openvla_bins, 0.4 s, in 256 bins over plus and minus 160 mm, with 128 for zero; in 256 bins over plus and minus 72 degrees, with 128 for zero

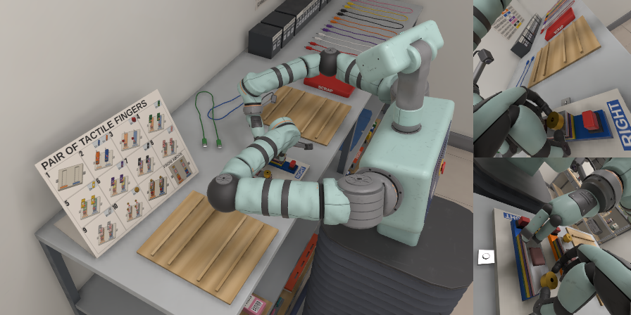R 70 -32 1427, -2 74 67, 14 67 -73, 16, tips 15 19 91, 15 59 91, 6 36 57. L 141 -5 1400, -1 73 68, 3 68 -73, 16, tips 14 -19 91, 14 -60 92, 5 -36 58. Base. Camera 1847, 1 -74 -68

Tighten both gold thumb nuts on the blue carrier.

128 128 128 128 128 128 43 128 128 128 128 125 128 128 129 130 128 128 128 128 128 128 38 128 125 128 128 131 128 128 127 130 128 128 128
